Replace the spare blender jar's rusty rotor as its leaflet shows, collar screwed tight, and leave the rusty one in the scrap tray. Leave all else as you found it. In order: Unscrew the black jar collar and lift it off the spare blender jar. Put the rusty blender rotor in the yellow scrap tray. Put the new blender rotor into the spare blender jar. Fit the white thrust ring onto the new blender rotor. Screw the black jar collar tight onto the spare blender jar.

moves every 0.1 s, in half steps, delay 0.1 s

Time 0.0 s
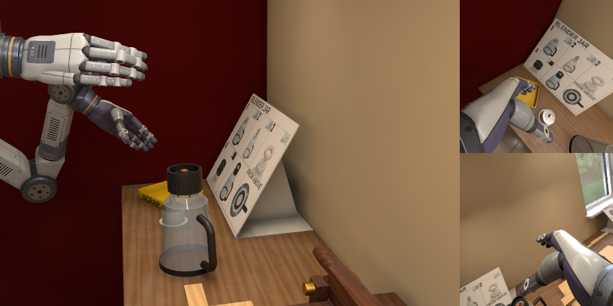C517 R455527460563540567578473443096t515488623i521606624m504606625r487607622l472604602e407563374 L442587568563560451461470413096t515512623i521394624m504394625r487393622l472396602e365621592

hold
R500502500 L500502500
Re495496496 Le490498499
Re492490491 Le482492498
Re487484487 Le473488496
Re484480487 Le469486496
Re484478487 Le468484495
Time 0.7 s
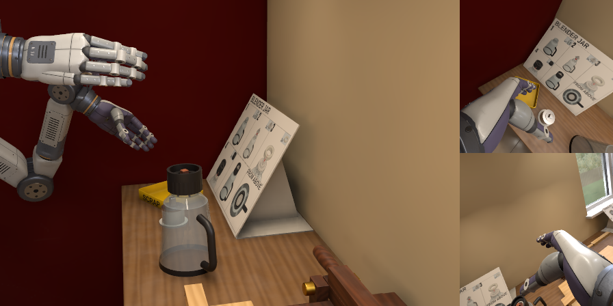C517 R455527460563540567578473443096t515488623i521606624m504606625r487607622l472604602e406562373 L442587568563560451461470413096t515512623i521394624m504394625r487393622l472396602e362620592

Re485478488 Le469484496
R500500500e486480490 L500500500e473484496
Re490486492 Le482488498
hold
hold
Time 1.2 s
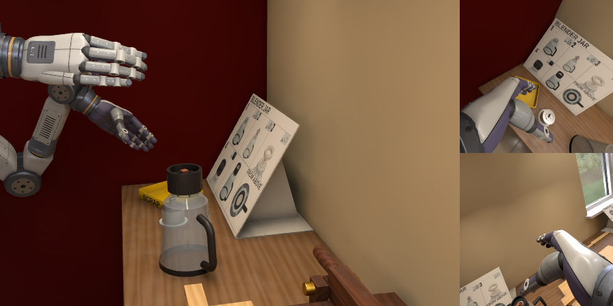C517 R455527460563540567578473443096t515488623i521606624m504606625r487607622l472604602e402557370 L442587568563560451460470413096t515512623i521394624m504394625r487393622l472396602e355616591

hold
hold
R500498500
hold
hold
R499500503
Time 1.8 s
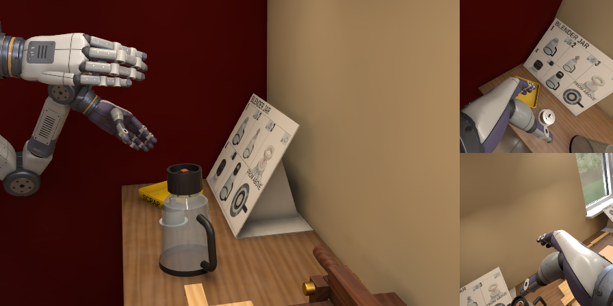C517 R455527460563540567578473443096t515488623i521606624m504606625r487607622l472604602e402556370 L442587568563560451461470413096t515512623i521394624m504394625r487393622l472396602e355616591

R499502506504496502500
R497504514505492504500e497496499
R494506520509490506500e498496497
R493506529513486508500e500496500
R490508535516482513500e501496502
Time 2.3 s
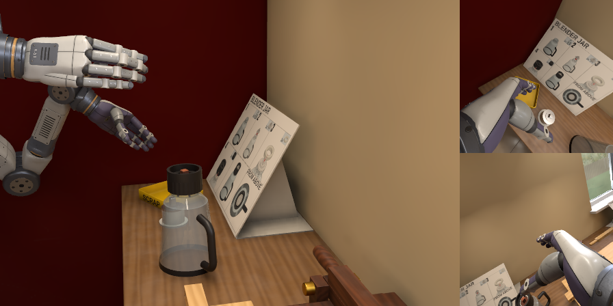C517 R454528463558539572582478447096t515488623i521606624m504606625r487607622l472604602e402556370 L442587568563560451461470413096t515512623i521394624m504394625r487393622l472396602e355616591

R487510542520478516500e500498500
R481510548525476520500e500494500
R477510553527474523500e501494497
R471506555530470528500e499492498
R466506558536468534500e501498502
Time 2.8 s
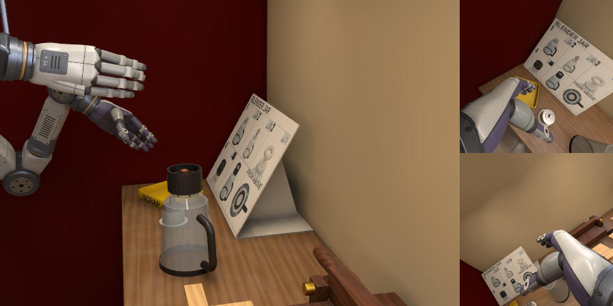C517 R449530476536530588593501462096t515488623i521606624m504606625r487607622l472604602e402555370 L442587568563560451461470413096t515512623i521394624m504394625r487393622l472396602e355616591

R461500557540468539500e501494502
R456494557543468544500e502492499
R454486554547468550500e501488502
R454478550551468555500e499492496
R454470542555468562500e499492498
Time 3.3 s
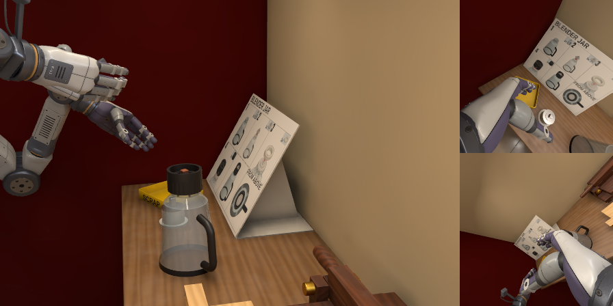C517 R436527492500496600587549502096t515488623i521606624m504606625r487607622l472604602e403553370 L442587568563560451461470413096t515512623i521394624m504394625r487393622l472396602e355616591

R458458535559470569500e499490498
R466448525561470575500e500490500
R477438515563472581500e502488499
R492434505565474584500e503492501
R508428497568474592500e504490502 Le498498501
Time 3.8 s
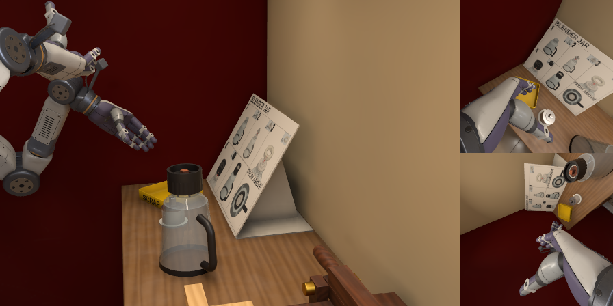C517 R428511497498442581535576555096t515488623i521606624m504606625r487607622l472604602e403550370 L442587568563560451461470413096t515512623i521394624m504394625r487393622l472396602e355616591

R527432494569474601500e510488508 Le498502501
R547442498566474608500
R564458506561474608500
R579472511558476610500
R593486511557480613500
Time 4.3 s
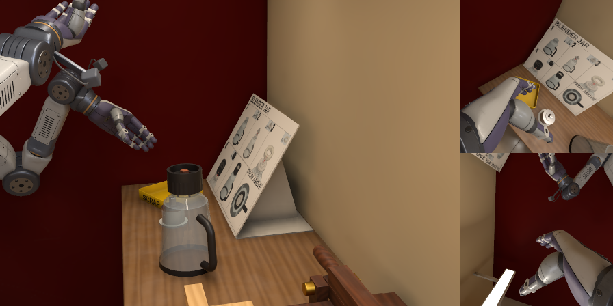C517 R443497496551427546464530588096t515488623i521606624m504606625r487607622l472604602e408546375 L442587568563560451461470413096t515512623i521394624m504394625r487393622l472396602e355616591

R603504507559486615500e530478535
R607522506557492613500e527472535
R609542502555498610500e524470532
R610560500557504609500e523468535
R602576495557514606500e522468538
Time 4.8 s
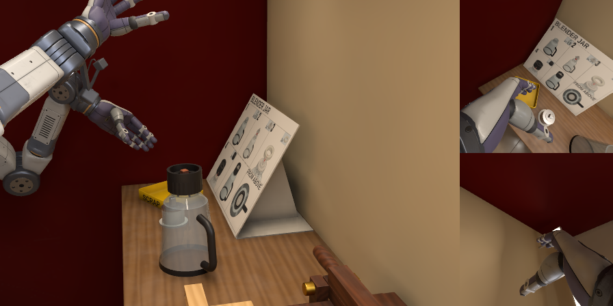C517 R472506496596486526471446579096t515488623i521606624m504606625r487607622l472604602e415539384 L442587568563560451461470413096t515512623i521394624m504394625r487393622l472396602e355616591

R593588489555522602500e520464537
R579600482551530596500e517464537
R566606473548538588500e514462536
R551610464545546583500e512464537
R536608457540554576500e510462537
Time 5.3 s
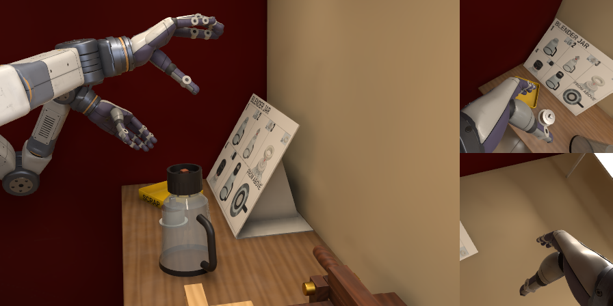C517 R490531491586550512540421546096t515488623i521606624m504606625r487607622l472604602e419532392 L442587568563560451461470413096t515512623i521394624m504394625r487393622l472396602e355616591

R519606449537560571500e508460538
R504598445532564563500e505458537
R489586440525568556500e504460536
R479574435518570550500e503462537
R473562437516572542500e503466537
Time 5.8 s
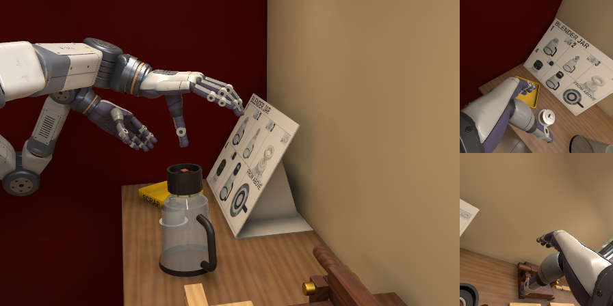C517 R491558476547588496587452488096t515488623i521606624m504606625r487607622l472604602e421523401 L442587568563560451461470413096t515512623i521394624m504394625r487393622l472396602e355616591

R474550443516572535500e503470541
R484538458517574530500e507476548
R492526469520574523500e511482553
R494518480519572518500e511486553
R491512487517568515500e509488549
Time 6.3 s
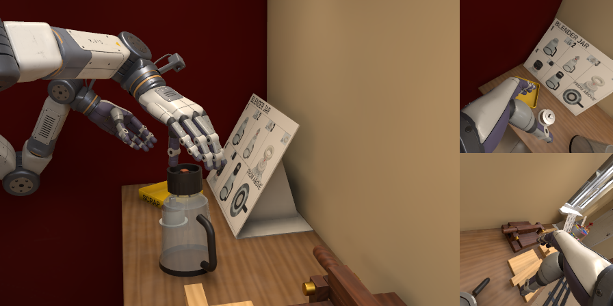C517 R485569464517598492569482430096t515488623i521606624m504606625r487607622l472604602e422517411 L442587568563560451461470413096t515512623i521394624m504394625r487393622l472396602e355616591

R489506490513562513500e507490548
R485500495511558510500e505490544
R486496500508552509500e503492541
R485494503507546507500e503494537
R486494504504540507500e502496532
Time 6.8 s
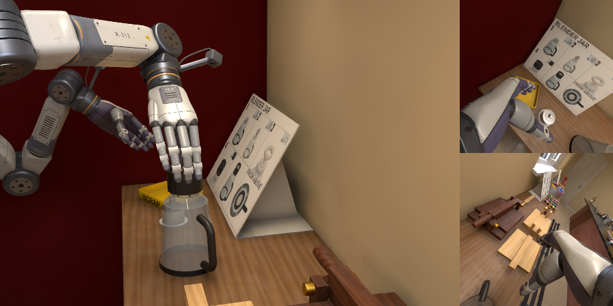C517 R481569463504600498522497403096t515488623i521606624m504606625r487607622l472604602e424514424 L442587568563560451461470413096t515512623i521394624m504394625r487393622l472396602e355616591

R487494506503536505500e501498528
R487492506502530503500e501496523
R488492508502524503500e499496520
R492494505502518503500e498496516
R493496504501514502500
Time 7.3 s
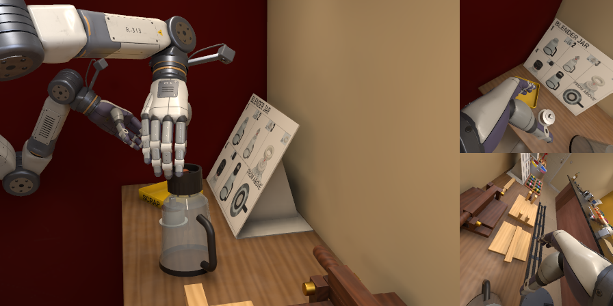C517 R478568465500600500497500400096t515488623i521606624m504606625r487607622l472604602e424513430 L442587568563560451461470413096t515512623i521394624m504394625r487393622l472396602e355616591

R497498502501508502500
hold
R500500500
R500500500500500500500
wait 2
B500499502
B500494510
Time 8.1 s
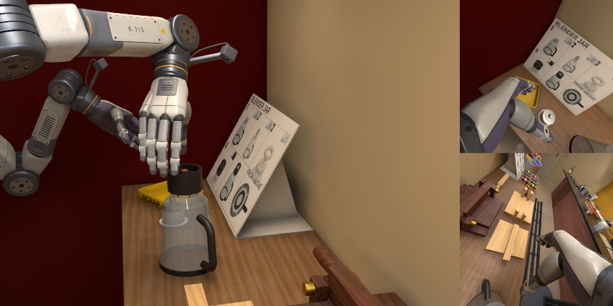C517 R478567465500600500493500400096t515488623i521606624m504606625r487607622l472604602e424513431 L442587568563560451461470413096t515512623i521394624m504394625r487393622l472396602e355616591

B500485523
B500476537
B499467551
B497461561
B496455569
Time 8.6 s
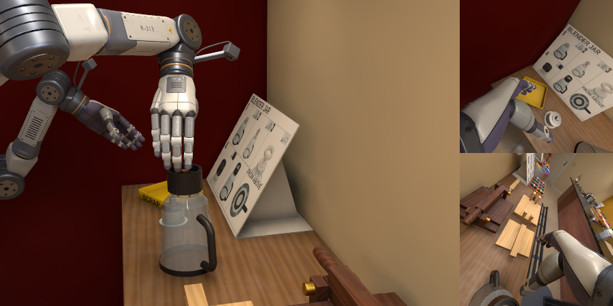C517 R481567474500600500506500400096t515488623i521606624m504606625r487607622l472604602e431513433 L433587572568560459472470409096t515512623i521394624m504394625r487393622l472396602e346616585

B494453572
B490453574
B488457570
B487461564
B487466557
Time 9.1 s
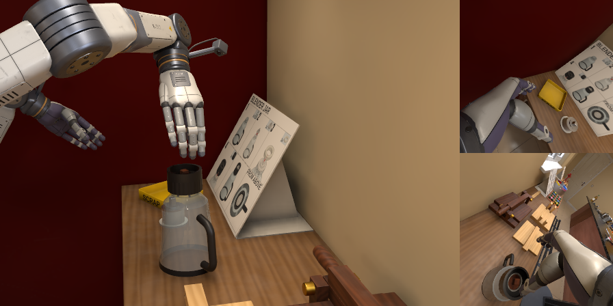C517 R481567492500600500532500405096t515488623i521606624m504606625r487607622l472604602e444513439 L409586573577560478497470405096t515512623i521394624m504394625r487393622l472396602e322616563

B488473547
B491481534
B495490518
hold
hold
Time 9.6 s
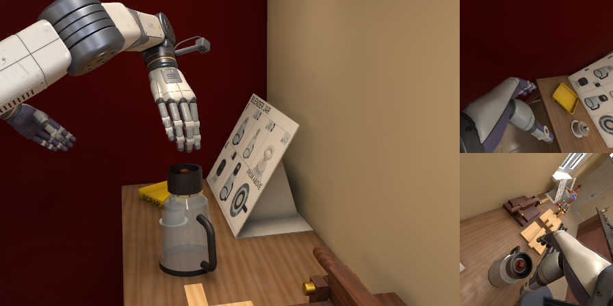C517 R477567500500600500544500410096t515488623i521606624m504606625r487607622l472604602e448513443 L394587571579560489510470405096t515512623i521394624m504394625r487393622l472396602e307616547

hold
hold
hold
hold
hold
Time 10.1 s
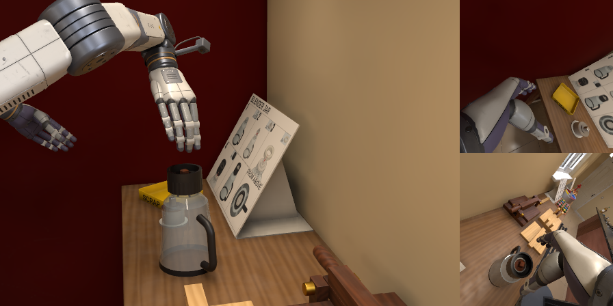C517 R477567500500600500544500410096t515488623i521606624m504606625r487607622l472604602e448513443 L395587572579560489509470405096t515512623i521394624m504394625r487393622l472396602e308616548

hold
Lt500503499i500496498m500499499
Lt499510495i500489494m500492496r500496498l500498499
Lt499517491i500483490m500488493r500489494l499493495
Lt503519487i500479485m500481487r500481487l499487490
Lt500514489m500487490r500482486l499486488
Lt501508492i500491491m500491492l498486486
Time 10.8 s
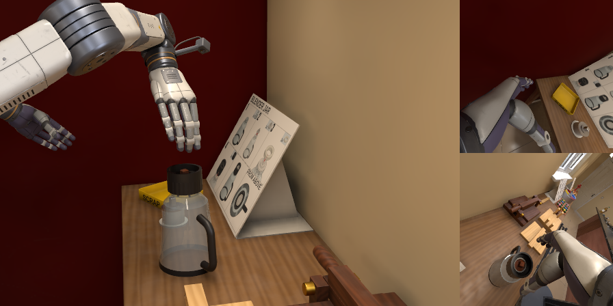C517 R477567500500600500544500410096t515488623i521606624m504606625r487607622l472604602e448513443 L395587572579560489509470405096t516534610i521374612m504375613r487375609l471384593e308616548

Lt498503496i500496495m500495495r500494495
hold
L503500498t500500499i500500499
R500500500500502500500 L520504482502506496500l500499499
R500502500500504500500e493494504 L542510465504514492500
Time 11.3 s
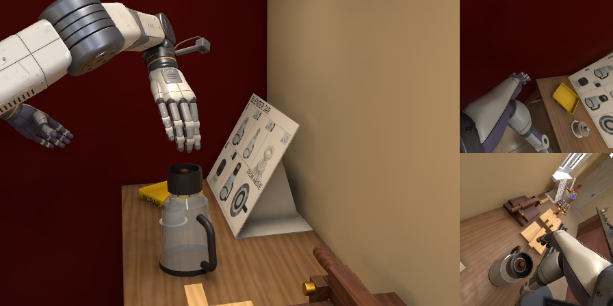C517 R477567500500600500544500410096t515488623i521606624m504606625r487607622l472604602e448513443 L395587571579560489509470405096t515536606i521370607m504370608r487369605l469375584e308616547

R500504500500506500500e491490508 L565516446506522487500
R500502500500508500500e491492508 L580520433506526484500
R500504500500512500500e496498508 L588522426508528483500
R502504499500512500500 L589522425508530483500
R501506502500514500500 L589520425508530483500
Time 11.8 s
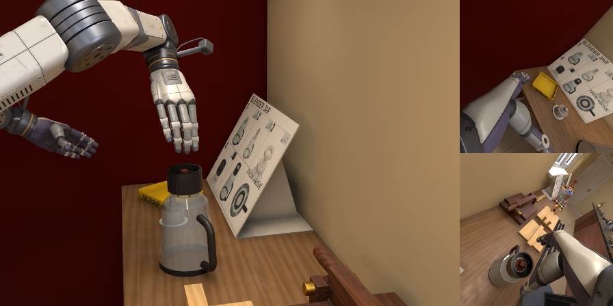C517 R477568500500600500536500407096t515488623i521606624m504606625r487607622l472604602e446512445 L416591554582550473483477404096t516536606i521370607m504370608r487369605l469375583e314621539

R501506502500514500500 L588520426508530483500
R500506500500512500500 L589522427508530483500e531512475
R500504500500512500500 L590522426508530483500e533508478
R500504500500510500500 L592520425508528483500e536504479
R500504500500510500500e494498506 L592520425508528483500e536494493
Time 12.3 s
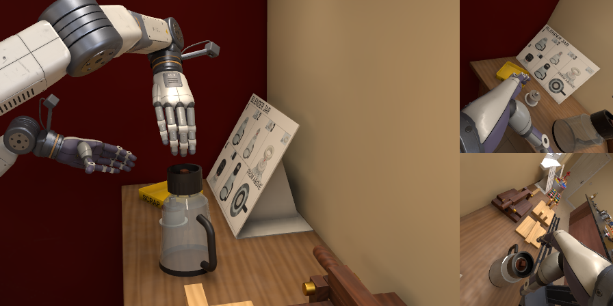C517 R477569500500600500526500403096t515488623i521606624m504606625r487607622l472604602e446514447 L438596534579541455456488411096t516536606i521370607m504370608r487369605l469375583e322624532

R502504499500508500500e494496506 L587520429508528483500e534484511
R500502500500508500500e494498506 L580518433506526484500e536478522
R498502501500506500500 L568514446506522487500e534474526
R500502500500506500500 L551512462503516491500e528480517
L529508479503510493500
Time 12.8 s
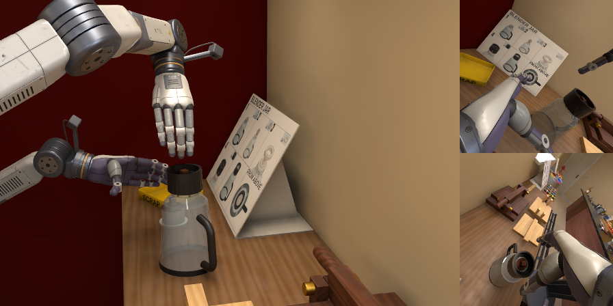C517 R477570500500600500520500402096t515488623i521606624m504606625r487607622l472604602e445514449 L457600518573535441437499422096t516536606i521370607m504370608r487369605l469375583e331619536

hold
L500500500500500500500
hold
hold
R500526500t500505501i500495501m500495500r500495500l500497502 L519514485t500495505i500505504m500505504r500506505l501504505
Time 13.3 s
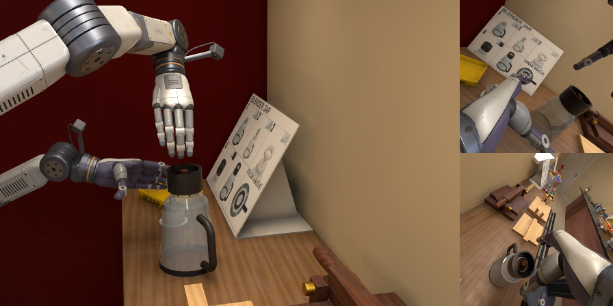C517 R477570500500600500519500402096t515488623i521606624m504606625r487607622l472604602e445514449 L458600517572534440436500423096t516536606i521370607m504370608r487369605l469375583e332619536

R500550500502500499500 L538530470
R502564499t500505501i500493501m500495500r500495500l500497502 L552540456i500504504m500504504r500506505l502505505
R502560499t500506500i500495500m500495500r500495500l500496502 L555536457t500498503i500503504m500504504r500505504l502505505
R500554500t500506500i500495500m500495500r500495500e504518507 L552532456t500498502i500504503m500504504r500505504
R498546501t500505500i500496500m500495500r500495500l500497501 L547528459t500497502i500506504m500505504r500505504
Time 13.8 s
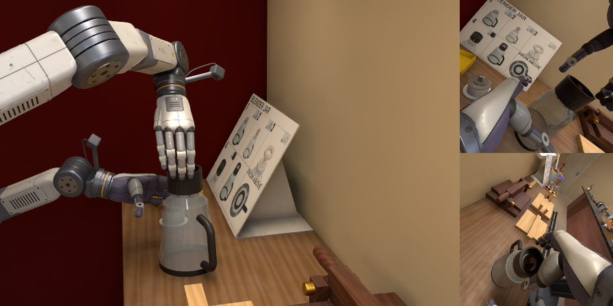C517 R477584500500600500519500402084t515498624i521596625m504598625r488598622l472599605e448519449 L470609507572534440436500423096t515531612i521377613m504377615r487378612l472382591e341620526

R500528500t500505500i500495500m500495500r500495500 L544522464t500497502i500506505m500505504r500505504l500503503e535494470
Rt500506500i500496500m500495500r500495500 L537518469t500496502i500504503m500505503r500506504l500503503e531488482
Rt500505500i500496500m500495500r500495500l501490503 L523510480t500497502i500506504m500505504r500506504l500504503e519490492
Rt500505500i500496500m500495500r500495500l501485503 Lt500496502i500507504m500505503r500506503l500504504
Rt500505500i500496500m500495500r500495500 Lt500496502m500505503r500506503l500504504
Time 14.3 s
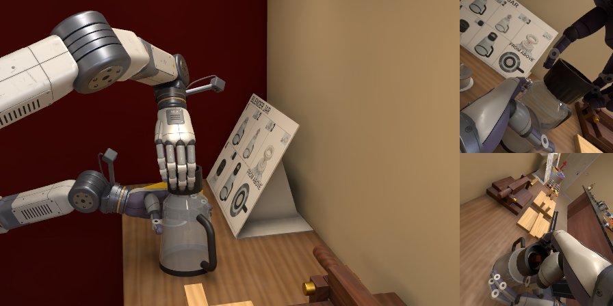C517 R477588500500600501519500402070t515505624i521589626m504590625r488590622l473587608e448520449 L477612500572534440436500423096t515525616i521386620m504385621r488387619l472387596e347619521

Rt499500500i500496500m500495500r500495500l500492501 Lt500496502i500506503m500505503r500506503l500506504
Ri500501500m500495500r500495500l500493500 Lt500496503i500505503m500505503l500504503
Rt500509500i500496500m500498500l500503500 Lt500496503i500504503m500505503r500504501l500507505
Rt502526498i500488500m500496500 Li500505502m500505502r500505500
Rt503541492i500480498m500491498 Lt500494503i500503501m500505501r500505500
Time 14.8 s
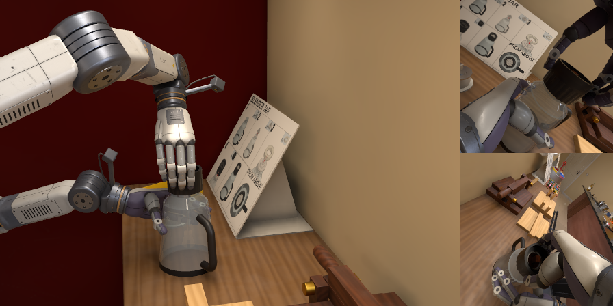C517 R477588500500600501519501402066t515507624i521587625m504587625r488584622l473582609e448520449 L477612501572534440436500423096t515519620i521393624m504392625r488395621l472396603e347619521

Rt503542491i499477498m500488498 Lt500494503i501500500m500505500r500505500
Rt504541490i499474497m500484498r500497500l500499500 Lm500505500r500506500
Rl500498500 Lt500499500m500505500r500501500
Lt500499500i500499500m500505500l500496498
Rt504541489m501484497r500494499 Lt500496501i500502500m499500500r500502501
Lt499481505i499509502m500504500r500504501l500498499
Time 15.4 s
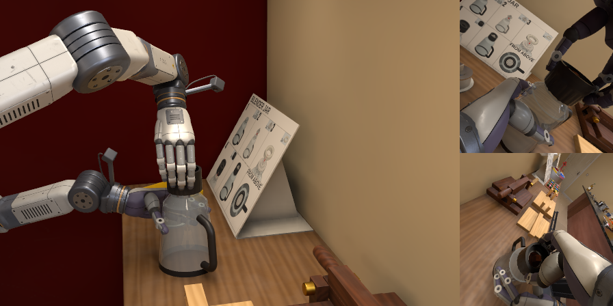C517 R477588500500600500519500402063t515510625i521588625m504588626r488582622l473582609e448520449 L477612501572534440436500423096t516516621i521395625m504400625r488398621l472396603e347619521

Lt500465506i499517504m500509501r500506501l500501501
Lt501454503i499521504m501514500r500508501l500502501
hold
Lt501457503i499522504m500514500r500509501
Ll500498499
R500500500500490500500 Li499523504
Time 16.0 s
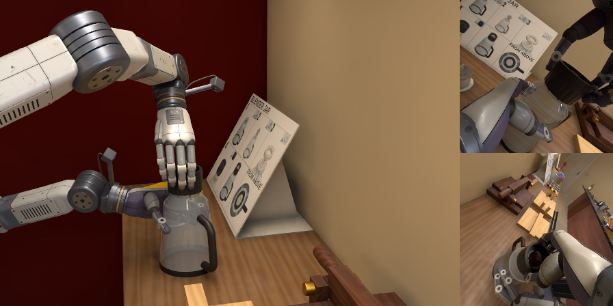C517 R477588500500600501519500402063t516510625i522588625m504588625r487580621l473582609e448520449 L477612501572534440436500423096t515512623i521398625m504400625r487399621l472397603e347619522

R501500497500472500500
R501500497500444500500r500497500 Ll500502501
R502500499500416500500t498541489i499473497r500501501
R502498499500396500500t495541489r500503501e510460436
R502500499500390500500 Ll500499499
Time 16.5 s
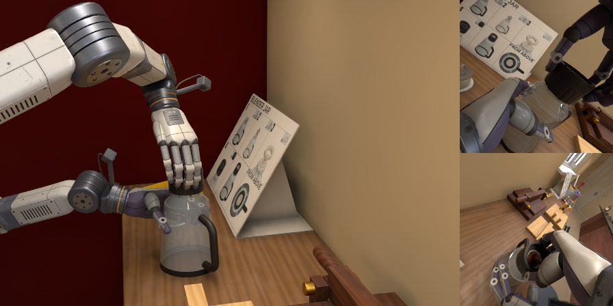C517 R477588500500600501560501420062t520510625i520588625m503587625r487579622l473582609e450514440 L477612501573534441437501423096t516512623i521398625m504400625r487399621l472397603e347619521

R502500499500388500500t497541489r501498499e529494409
R502498499500390500500i500474497r501494499
R502498499500390500500 Ll500498499
R502500499500390500500e521512398
R500500500502390499500r500497500
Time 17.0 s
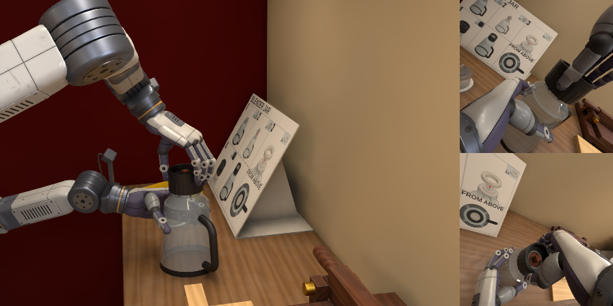C517 R477587500499600500600501504063t515510624i521587625m504587625r488580622l473582609e456515416 L477612501573534440436501423096t516512623i521398625m504400625r487399621l472395602e347619521

R501500502501388502500 Lt499457503r501509501
R503500501501396502500e512536416
R503498501503406501500
R503500501502412499500
R504500502500414500500
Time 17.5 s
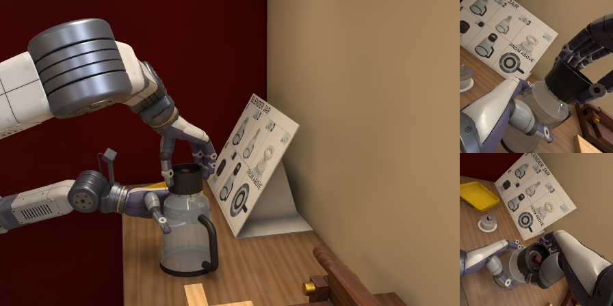C517 R477587500499600500565501576063t514510624i521587625m504587625r487580622l473582609e459521399 L477612501573534440436501423096t516512623i521398625m504400625r488399621l472395601e347619521

R504498502500416500500t503542490e516560487
R504500502501418502500
R503500501501414502500
R501500502500412500500t503543489r500498500
R499500503500404500500 Lt498458503i500524504
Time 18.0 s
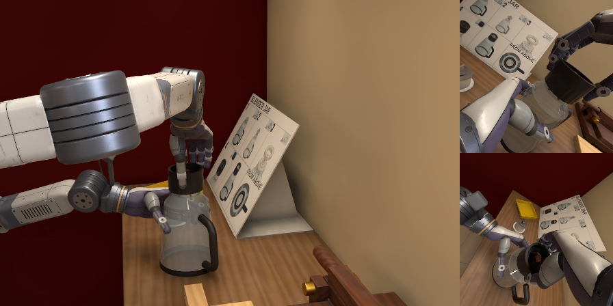C517 R477587499500600500490500599063t515509624i522587625m504587625r487580622l473582609e463537398 L477612501573534440436500423096t516512623i521397625m504400625r488399621l472395601e347619521

R499500503499396503500
R499500503499390503500e504522598
R498500504498388501500
R498498504498388501500m501486498r500499500
R498498504498388501500e477504630
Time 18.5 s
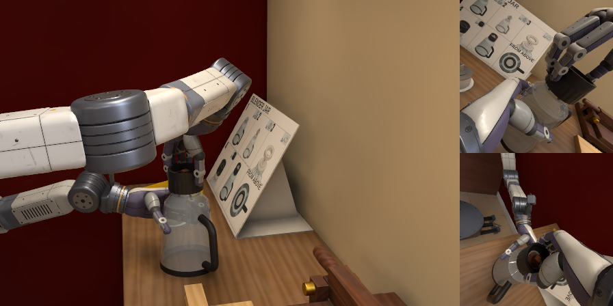C517 R478587499501600500415501553063t516509624i522587625m504587625r487580622l473582609e463543421 L477612501573534440436500423096t515512623i521398626m504400625r488399621l472395601e347619521

R495498503498418501500
R495498503498458501500
hold
hold
hold
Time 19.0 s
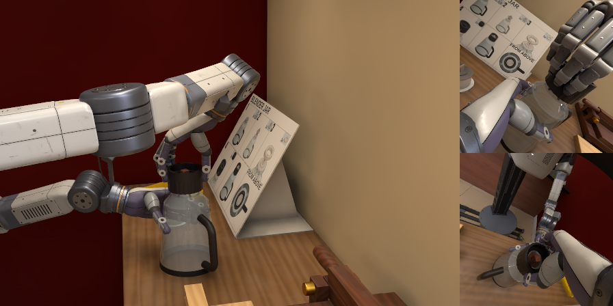C517 R478587500500600501400500509063t516509624i522587625m505587625r487580622l473582609e461543433 L477612501573534440436500423096t515512623i521398626m504400625r488399621l472395601e347619521

R497498502498498501500t500529496i498484499m500490499
R497500502498494501500t500507500i500496500m500498500r500499500
Rt500499500i500501500m500502500r500502500l500502500
R498500501497496499500t500497500i500504500m500504500r500504500l500504500
Rt499493499i500507500m500507500r500510500l500507500
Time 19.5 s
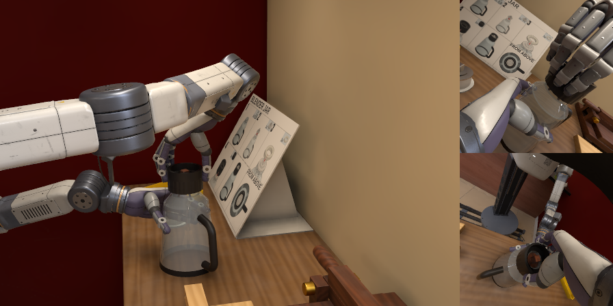C517 R477587500500600500400500506067t517506624i522588625m504588625r487581622l473584609e460543435 L477612501573534440436500423096t515512623i521399626m504400625r488399621l472395601e347619521

Rt498486499i500513500m500510500r500515500l500512497
Rt498490500i500506500m500505500
R500500500500508500500t499497500i499499500m500501500 Lt499459503
R500500500500544500500
R501500497500586500500t500503501e524494405
